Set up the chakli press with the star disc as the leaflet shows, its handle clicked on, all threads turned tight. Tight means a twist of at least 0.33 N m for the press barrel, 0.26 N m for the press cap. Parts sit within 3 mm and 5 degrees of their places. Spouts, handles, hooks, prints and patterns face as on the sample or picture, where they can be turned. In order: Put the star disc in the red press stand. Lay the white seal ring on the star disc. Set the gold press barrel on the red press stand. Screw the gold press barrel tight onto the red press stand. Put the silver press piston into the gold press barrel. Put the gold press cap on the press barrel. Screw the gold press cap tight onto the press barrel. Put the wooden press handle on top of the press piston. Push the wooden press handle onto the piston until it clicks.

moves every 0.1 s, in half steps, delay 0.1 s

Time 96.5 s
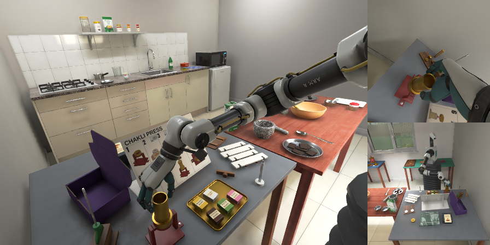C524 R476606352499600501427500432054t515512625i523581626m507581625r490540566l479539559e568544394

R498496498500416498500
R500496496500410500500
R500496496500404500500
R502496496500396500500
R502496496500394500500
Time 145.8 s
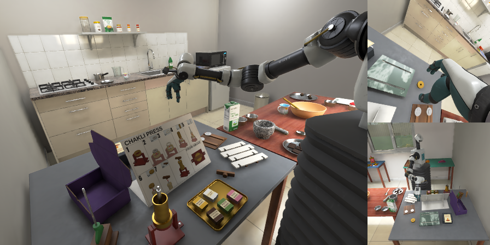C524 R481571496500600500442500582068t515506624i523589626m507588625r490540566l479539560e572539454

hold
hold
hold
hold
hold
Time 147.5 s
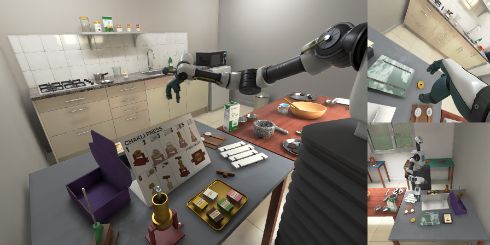C524 R480571496500600500442500582068t515506624i523589626m507588625r490540566l479539560e571544455

R504494498e490524507
R502492498e490526505
Re488528505
Re486528503
Re486528503
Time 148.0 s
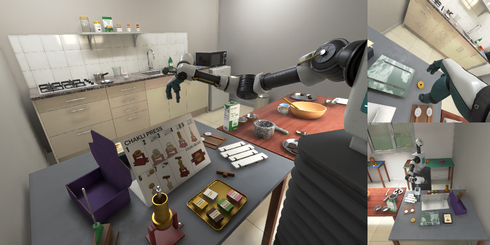C524 R480571496499600500442500582068t515506624i523589626m507588625r490540566l479539560e569550457

Re486528503
R504494498e486528501
Re484528501
Re482530499
Re480530497
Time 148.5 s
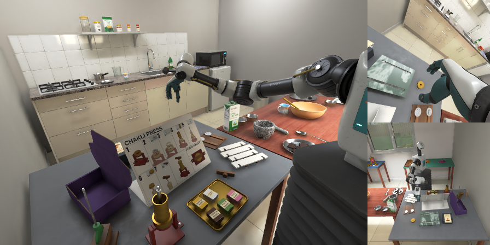C524 R480571496500600500442500582068t515506624i523589626m507588625r490540566l479539560e566557457

Re480530497
Re478530495
Re476532495
Re474532494
Re473532492
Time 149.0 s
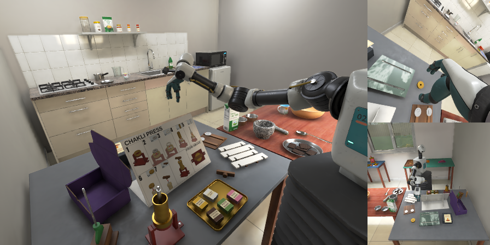C524 R480571496500600500442500582068t515506624i523589626m507588625r490540566l479539560e561564456

Re471530490
Re469530490
Re467530488
R504498498e467530486
Re465528486
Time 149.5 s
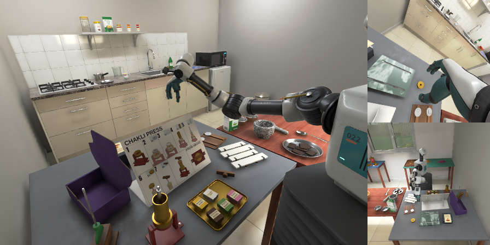C524 R480571496500600500442500582068t515506624i523589626m507588625r490540566l479539560e554572454

Re463528484
Re461526482
R502498498e467520484
Re473514488
Re479510491
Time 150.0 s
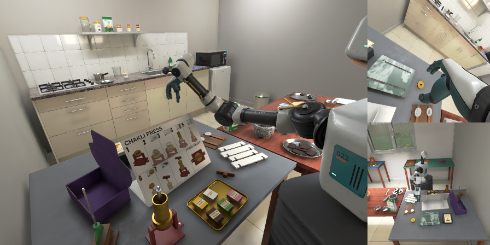C524 R480571496500600500442500582068t515506624i523589626m507588625r490540566l479539560e546578450

Re483510491
R504500498e486508493
Re490506495
hold
R502498498
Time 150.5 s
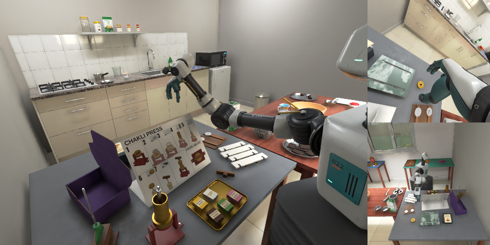C524 R480571496500600500442500582068t515506624i523589626m507588625r490540566l479539560e542580448

hold
hold
R502510506500502498500
R505522518500504498500
R508546538500508496500
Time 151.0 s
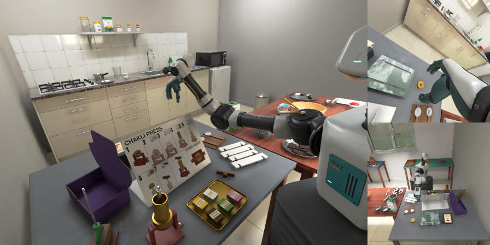C524 R480571497500600500442500582068t515506624i523589626m507588625r490540566l479539560e542581448

R509564554500510494500
R510582566500512492500
R512588571500514492500
R516594571500512494500
R518596569502510498500
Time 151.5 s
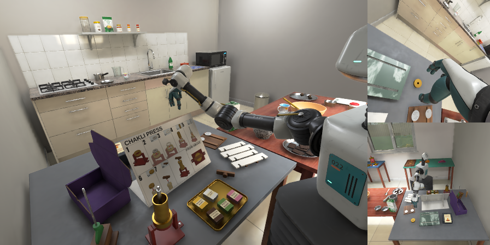C524 R482588510505600498450504586068t515506624i523589626m507588625r490540566l479539560e547584452

R522598567502506502500
R526598565502502506500
R525598557500502508500
R521598545502504508500
R509592520502506508500
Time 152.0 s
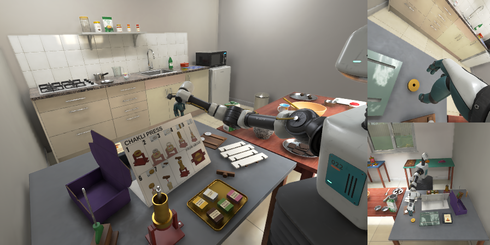C524 R486610526505600499454503589068t515506624i523589626m507588625r490540566l479539560e559587459

R500580496502508506500
R497546488502506504500
hold
R504498496
R506496496
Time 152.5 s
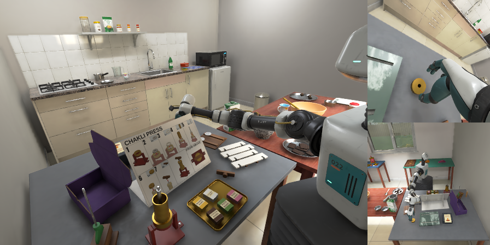C524 R486629529500600500458500591068t515506624i523589626m507588625r490540566l479539560e563592460

hold
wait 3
R506494496
R508494496
hold
hold
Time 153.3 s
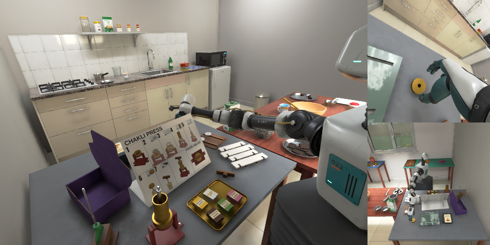C524 R486629529500600500458500591068t515506624i523589626m507588625r490540566l479539560e564592461

hold
R506504496
R506514496
R506530496
R506540496
R506548496
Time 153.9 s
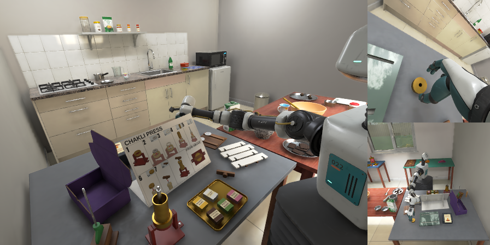C524 R486632529500600500458500591068t515506624i523589626m507588625r490540566l479539560e565593460

R506546496
R506536496
R506522498
hold
R506500496
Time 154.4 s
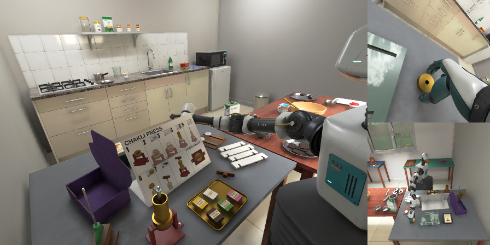C524 R487642529500600500458500591068t515506624i523589626m507588625r490540566l479539560e564597458

hold
hold
hold
Rt500505500i500496500m500495500
hold
Ri500496500m500495500
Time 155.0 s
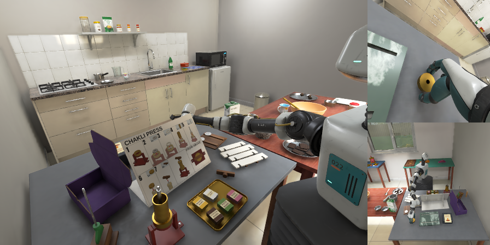C524 R487643529500600500458500591067t515506624i523588626m507588625r490540566l479539560e564597458

Rt499504500i500496500m500495500
Rt499504500i500496500m500495500
Rt500504500i500496500m500495500
Rt500504500i500495500m500495500
Rt500499500i500495500m499500500
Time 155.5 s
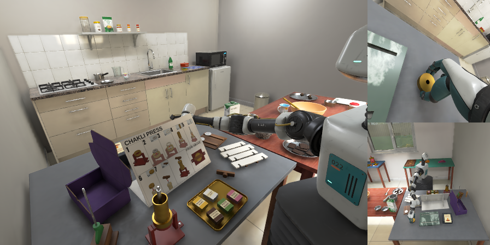C524 R487643529500600500458500591053t515513624i523581626m507580625r490540566l479539560e564597458

Ri500495500m500501500
Rt500501500i500499500m500499500
Rt501509499i500498499m500496499r500500499l500500499
Rt501516498i500495499m500492498r500500497l501500497
Rt501519497i499492499m500491498
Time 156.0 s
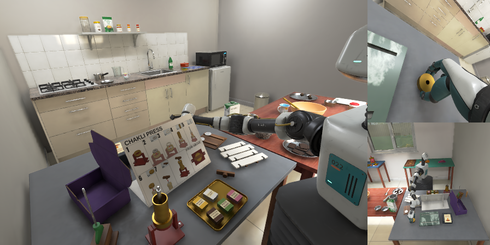C524 R487643529500600500458500591050t515513624i524578625m506578625r490540566l478539559e564597458

Rr500500497
R504482498t501518498i499490499m500490498r500500497l501500498
R504460498l500500498
R504430496r500500497l500500498
R506404492500498500500r500500497l500500498
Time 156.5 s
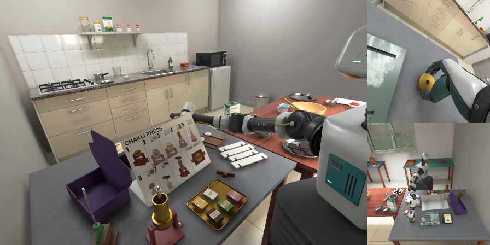C524 R487639529500600500458500591048t515514624i524577625m506577625r490540561l479539555e564596459

R503388486498494496500
R501386476497488490500t501519497i499492499r500501497l500501498
R498392466495486486500
R496396464497484486500
R496398462497486488500r499501499l500501499
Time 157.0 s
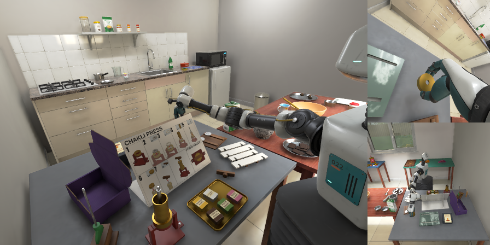C524 R486614524507600498452505587048t515514624i524577625m507577625r490541557l479540553e560588460

R496394460499490490500
R497388454504496494500
R497384452506496498500r500501499l500501499
R501382456506492502500
R510380463500476508500
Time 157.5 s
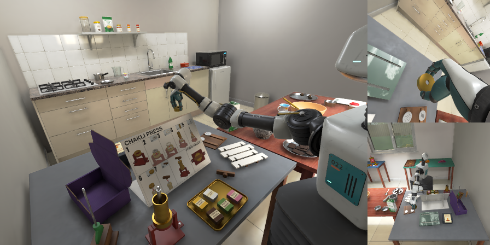C524 R484588515513599501446506584048t515514624i524577625m507577625r490542556l478542551e545581451

R518382471497462512500
R523388477495452514500
R521396481495452514500
R515420485497462512500
R511446487496476508500
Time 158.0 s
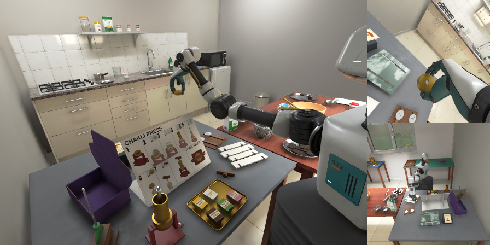C524 R487562509502600501421501562048t515514624i524577625m507577625r490542556l478542551e541568449

R506474492498488504500
hold
hold
hold
hold
hold
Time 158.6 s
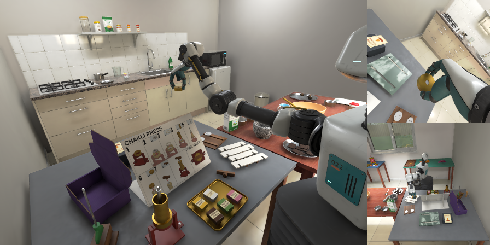C524 R487558508500600500416500555048t515514624i524577625m507577625r490542556l478542551e540563448

hold
hold
R504498498
Rt502519497r500501500
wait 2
R504494498
R506486498
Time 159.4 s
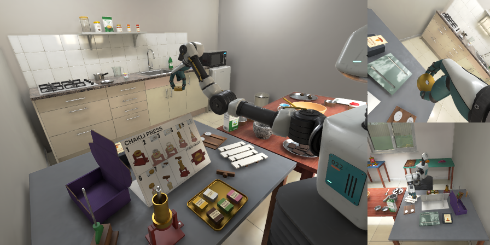C524 R487558508500600500417500555048t515514625i524577625m507577625r490543556l478542551e541563448

R506476498e502474498
R506466496e508464500
R506454498e512452499
R506450498e510444497
R504442498500500502500e508434494
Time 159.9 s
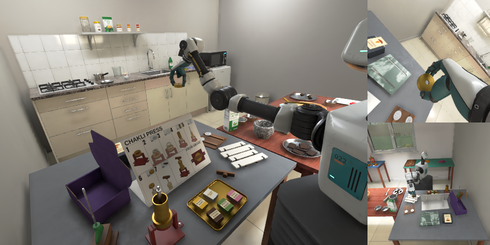C524 R488553508500600500417500555048t515514625i524577625m507577625r490543556l478542551e541556448

R502436496e503424488
R502442496e503428490
R504446496e506436494
R504456498e508448498
R504458498e508450498
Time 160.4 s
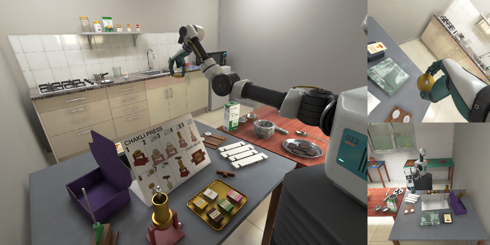C524 R488538508499600500417499555048t515514625i524577625m507577625r490543556l478542551e542540445

R504458496e508450498
R504456496e508448498
R504458496e508452500
R504460496e508452500
R504462496e508454500
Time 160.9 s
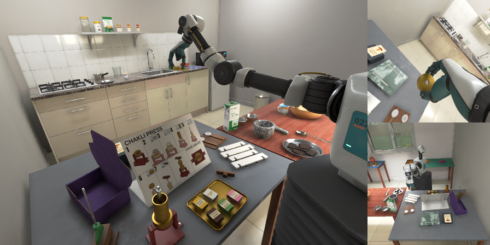C524 R488529509499600500417499555048t515514625i524577625m507577625r490543556l478542551e544529445

R504462496e506454500
R504464498e506456500
R504464498e506456500
R504462496e506456500
R504464496e506458502
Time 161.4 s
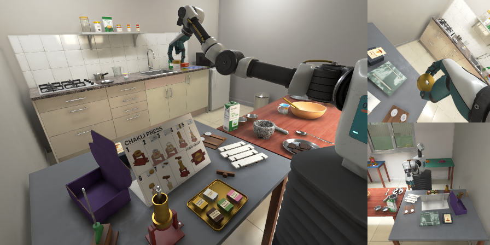C524 R488520509499600500417499555048t515514625i524577625m507577625r490543556l478542551e545519444

R504464496e506460502
R504462496e506456500
R504462496e506456500
R504464496e506458502
R504464496500500498500e506460502
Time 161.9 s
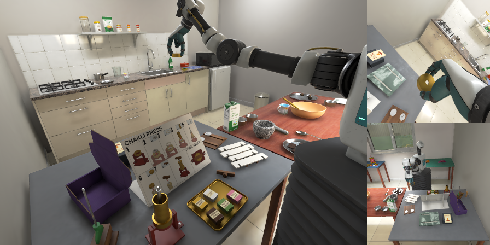C524 R488512509499600500417499555048t515514625i524577625m507577625r490543556l478542551e546509443

R504458496e506450502
R504450496e506444500
R504448496e506444502
R504450496e504446502
R504452496e504450502
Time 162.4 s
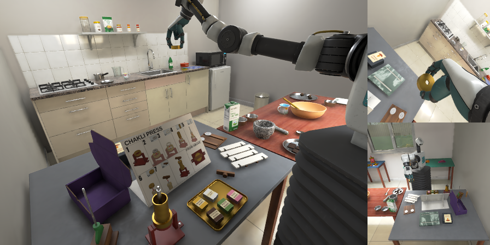C524 R487502509500600499417500555048t515514625i524577625m507577625r490543556l478542551e546498443

R504456496e504456504
R504464496e504466506
R506474498e504476506
R506486496
R506492496
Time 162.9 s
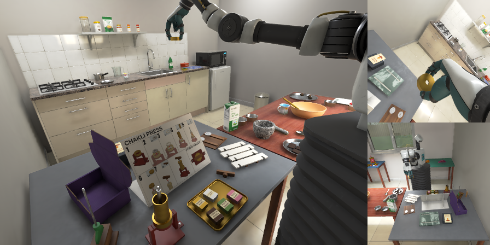C524 R487493508500600499417500555048t515514625i524577625m507577625r490543556l478542551e547489444

hold
hold
hold
hold
B500501501
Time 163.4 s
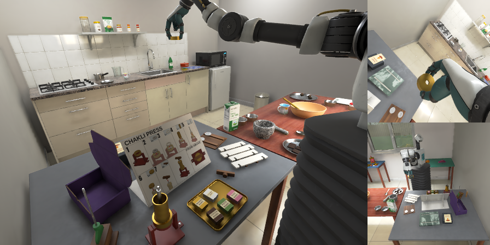C524 R487492508500600499417500555048t515514625i524577625m507577625r490543556l478542551e547489444

B501505509
B503513525
R503494490502500500500 B505523543
B507531556
Ri498491499m500492499 B508536565
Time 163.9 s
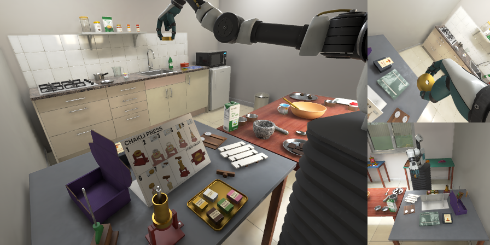C524 R474493491500600499412500547048t515514625i524577625m507577625r490543556l478542551e541489433

B508538568
B508536566
B507531557
B505524544
B503515527
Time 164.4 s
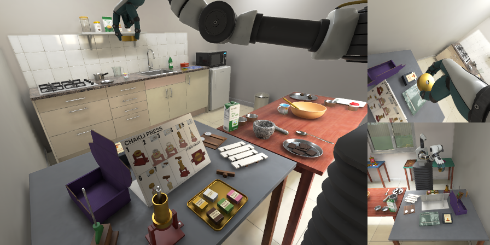C524 R447492432500600500404500526048t515514624i523577626m507577626r490543556l478542551e524489393

B501506511
hold
hold
hold
hold
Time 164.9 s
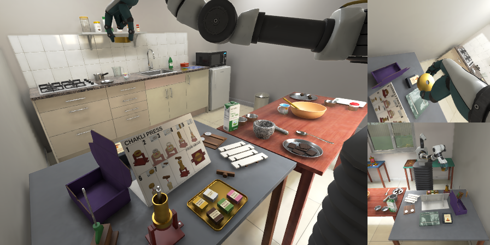C524 R444493427500600500403500523048t515514624i523577626m506577626r490543556l478542551e522488385

hold
hold
hold
hold
hold
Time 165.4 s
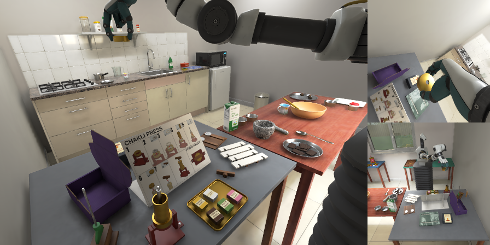C524 R444492425500600500403500523048t515514624i523577626m506577626r490543556l478542551e522489384

Rt500518497m500491498
R506498494500498500500
R507506484500492500500
R508518471500482500500
R511538451500466500500
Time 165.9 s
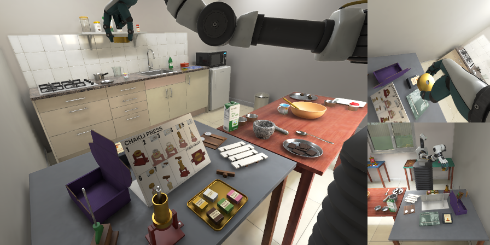C524 R444493424500600500402500520048t515514624i523577626m507577626r490543556l478542551e522490385

R514556435500452498500
R515568419502442498500
R517572413500436498500
R521576409500432496500
R525578412498432496500
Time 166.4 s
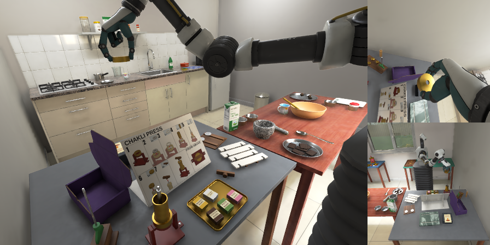C524 R446509406501600502403502476048t515514624i523577626m507577626r490543556l478542551e527510396

R527580414498434498500
R531580420498434498500
R534582424498434500500
R536582426498432500500
R536582428496434500500
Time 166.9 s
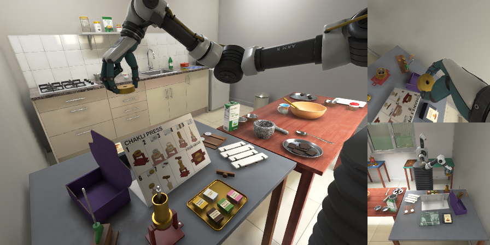C524 R453530387502600503431504428048t515514624i523577626m507577626r490543556l478542551e537517408

R536582428496434500500
R538584428498436500500
R540584428498436500500
R542584427498438500500
R546584427498438498500
